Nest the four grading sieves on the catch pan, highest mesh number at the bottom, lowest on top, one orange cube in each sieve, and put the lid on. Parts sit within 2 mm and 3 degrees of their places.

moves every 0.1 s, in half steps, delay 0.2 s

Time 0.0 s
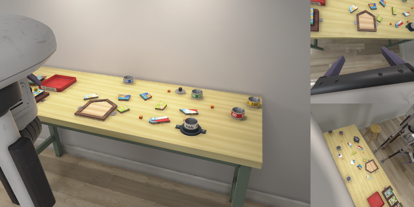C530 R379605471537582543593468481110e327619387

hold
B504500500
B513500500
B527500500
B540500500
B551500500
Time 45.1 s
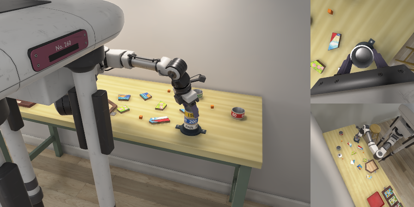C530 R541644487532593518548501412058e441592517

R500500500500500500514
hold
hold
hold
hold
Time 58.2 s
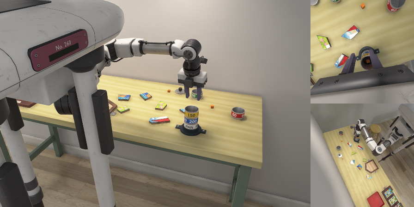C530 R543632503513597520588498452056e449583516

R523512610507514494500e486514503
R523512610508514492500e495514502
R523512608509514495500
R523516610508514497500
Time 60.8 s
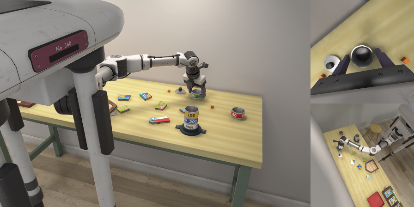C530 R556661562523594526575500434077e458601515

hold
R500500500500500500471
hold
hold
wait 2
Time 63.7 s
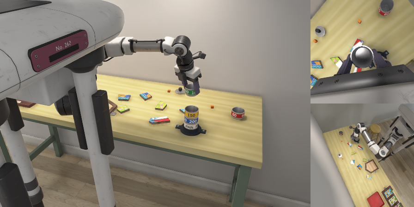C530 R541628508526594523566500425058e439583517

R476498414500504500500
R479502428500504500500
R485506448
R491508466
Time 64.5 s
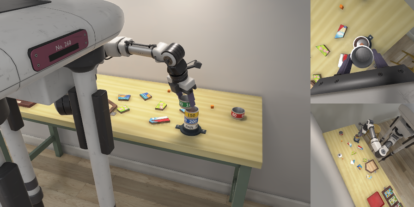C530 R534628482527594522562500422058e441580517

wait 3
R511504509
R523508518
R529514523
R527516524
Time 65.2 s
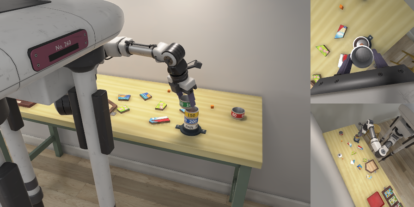C530 R536628483527594521562500422058e442581517

R517520516
R508522506e504504500
R504518502
R500514500
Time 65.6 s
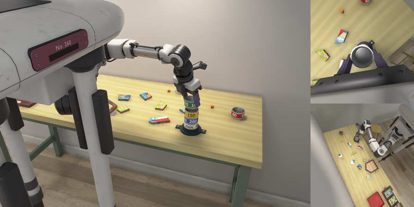C530 R540632487527594521562500422058e444583517

R500512500
R500510500
hold
hold
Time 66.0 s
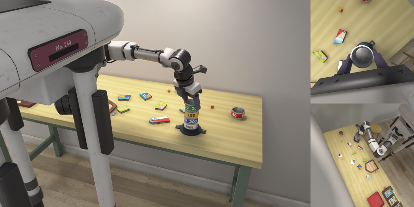C530 R541635487527594522562500422058e444584517

hold
R500516500
R500524500
R498528499
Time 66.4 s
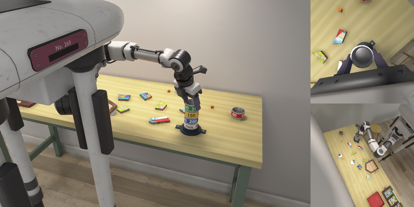C530 R541635487527594522562500422058e444584517

R498532499
R498534499
hold
hold
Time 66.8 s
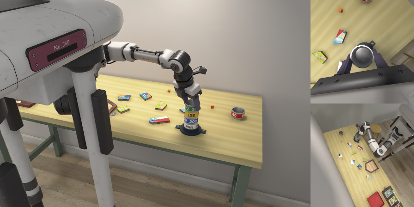C530 R541636487528593523562500422058e444585517

R498520499
R500508500
R500506500
hold
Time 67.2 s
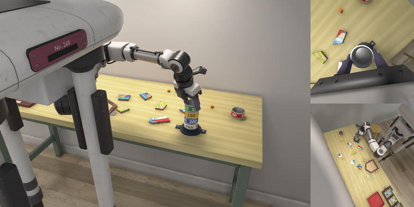C530 R541636487528593523562501422058e444585517

hold
R500500500500500500500
hold
hold
hold
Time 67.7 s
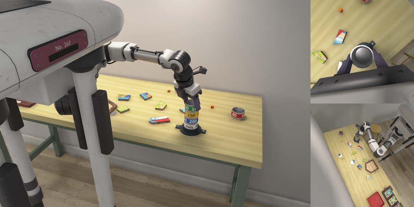C530 R541636487528593523562500422058e444585517

R500500500500500500514
hold
hold
hold
R500494500499500502500
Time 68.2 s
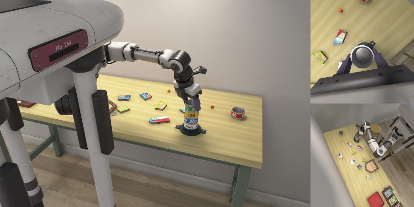C530 R541636487528593523562500422072e444585517

R500480500497500501500
R500464500497500501500
R503448503
R507444509
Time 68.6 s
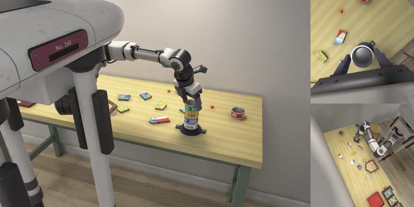C530 R541633487527594521562500422072e444583517

R511460515
R512480518
R509492510
R503498503
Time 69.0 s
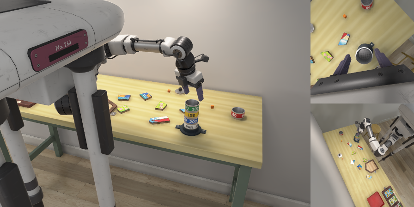C530 R542623489527594521562500422072e445580516

hold
hold
R505504509500494500460
R512508518499488502460
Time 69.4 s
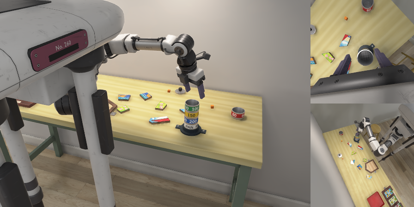C530 R543622491527594521562500422072e446579516

R519512526499482502460
R525516533497476501500e526496496
R530520541497470501471
R532520546497468501500
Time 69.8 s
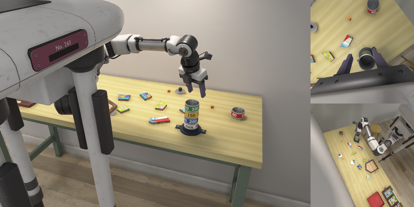C530 R546624495524594523570500429052e448580516

R534522547499466502500
R535524550499466502500
R537528551499466502500
R537532551500466500500e543508490
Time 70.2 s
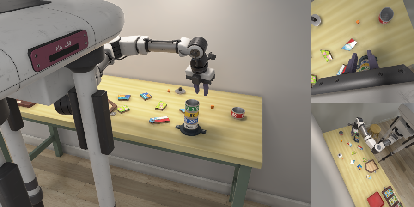C530 R553629505516595526585500448030e455580515

R539536551503466499500
R540538554503466499500
R541548557503468499500
R543558558503470499500
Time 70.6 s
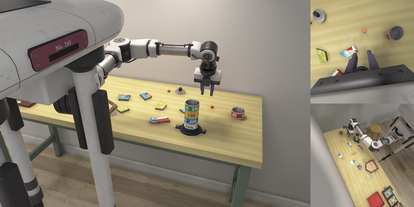C530 R561636516509595530596500471030e465583513

R538560549503476499500
R529556539503484499500
R521546527503492499500e527518488
R513534514
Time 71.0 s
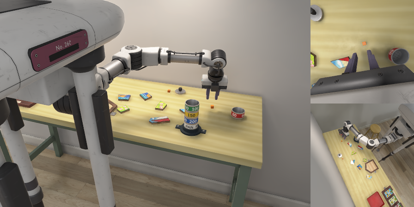C530 R570650528502595532600501493030e478591508

R506516507
hold
hold
hold
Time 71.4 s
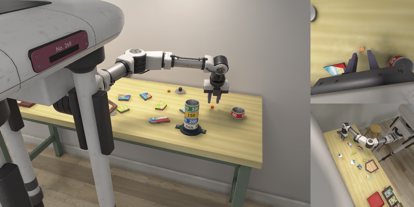C530 R571654530502594533600500494030e480593507

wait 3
R501510507500498500500
R503520514
R502530516
R501532513
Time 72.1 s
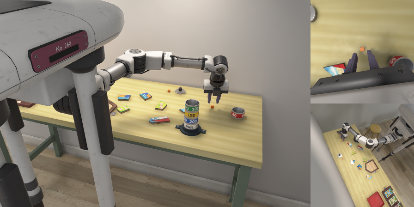C530 R571655531502594533600500494030e480593507

R499530506
R499524502500498500500
R500514500
hold
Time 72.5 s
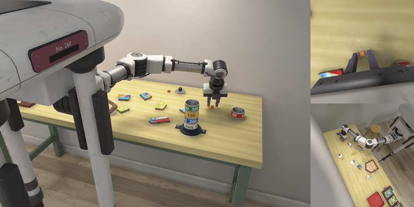C530 R572662533501594533600500495030e481598507

hold
R500500500500500500478
hold
hold
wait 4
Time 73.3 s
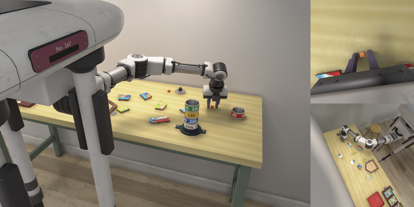C530 R572663533501594533600500495030e481598507

hold
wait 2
R500482500500500500504
R500462500
R499440497e494466504
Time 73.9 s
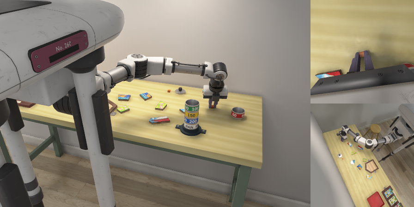C530 R572663533501594533600500495013e481598507

R497426497500502500500
R490412487498504499500
R480410472496508498500e468452513
R467420451494514498500e455456518
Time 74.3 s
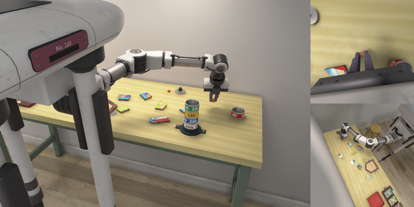C530 R571649533502595533600500494013e479590508

R457436434492518499500e448468519
R450452424491520501500e442478519
R445460420491522501500e443482517
R442464416492522503500e449482513
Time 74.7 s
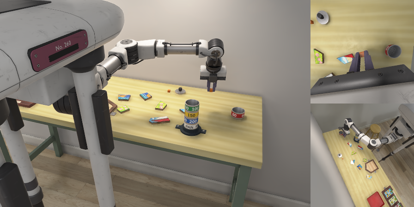C530 R565634523506595529599498485013e471583511

R442464416494522504500
R442468416493522506500
R443472419494520508500
R448484428495516507500e480488502
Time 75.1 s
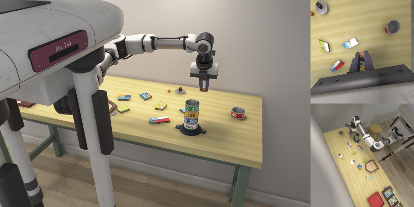C530 R553626506510597523595498469013e460579514

R455494437496510505500
R466504453497506503500
R479508467
R489506485
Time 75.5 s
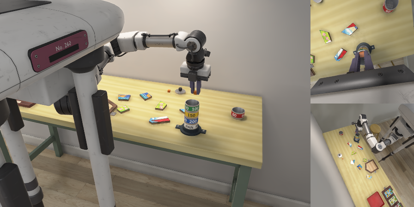C530 R542621490509598519591500458013e455577515

hold
R500502500
hold
hold
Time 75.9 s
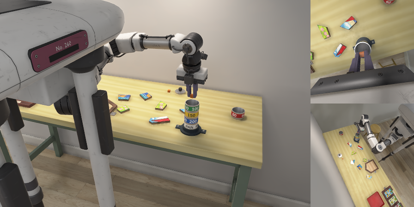C530 R539622486508598518590500457013e454578515

hold
hold
R501512503
R503526503
R503536503
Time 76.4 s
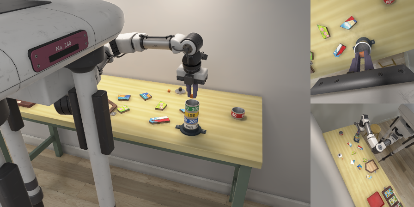C530 R539623486508598518590500457013e454578515

R502536501
R500536500e499512502
R500534500
R500528500
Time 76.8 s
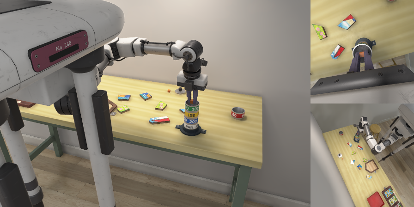C530 R540631486508598518590500457013e454582515

R500520500
R500516500
R500512500
R500506500
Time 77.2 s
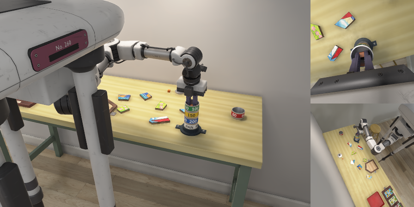C530 R540636486508598518590500457013e454584516

R500502500
hold
hold
R500502500500500500510
R500502500500500500505
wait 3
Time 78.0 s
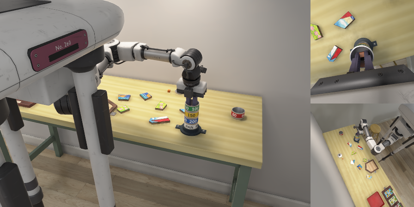C530 R540637486509598519590500457015e454585516

hold
R500492500
R500474500
R502454501
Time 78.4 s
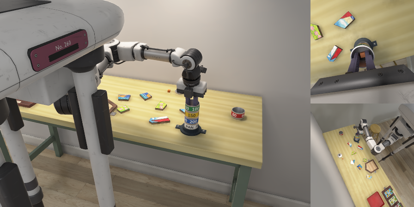C530 R540637486508598519590500457018e454585516

R506438502e504468495
R513442506e509466493
R519460511
R518480510
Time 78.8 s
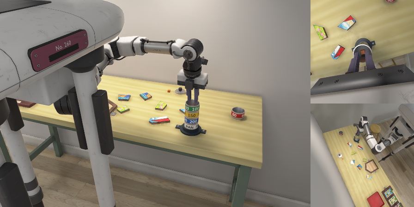C530 R541625487509598518590500457018e455579515

R509494504
hold
hold
R513504506501506498540
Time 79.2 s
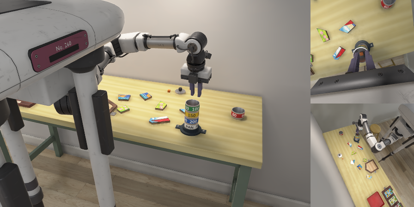C530 R543622488508598518590500457018e457577514

R528508512501512498540
R544514519501518498540
R555520524502522496540
R566524528505528493540e528514495
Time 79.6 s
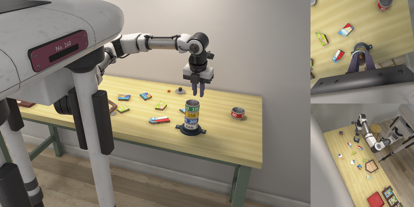C530 R549624491511598518587500450024e459579514

R574524532505530493539e534514493
R579526534505532493500e539520491
R583530535506532492500e537524490
R584536538508532492500e538524488
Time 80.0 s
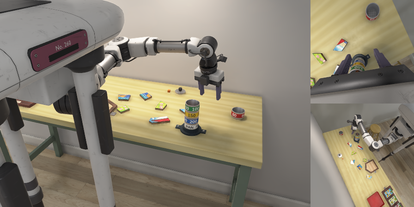C530 R562629496517597517576498435074e465582513

R584540538508532492500e548526484
R583544535508530492500e545528482
R579550534508526492500
R565548530507518494500
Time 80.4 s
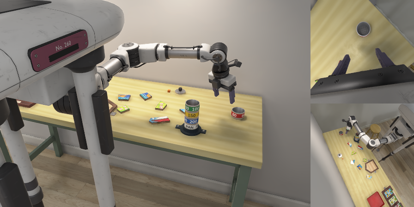C530 R580637504526595517558499419077e474587510

R551544524504512495500
R535536515
R522528509501502498500
R509516504
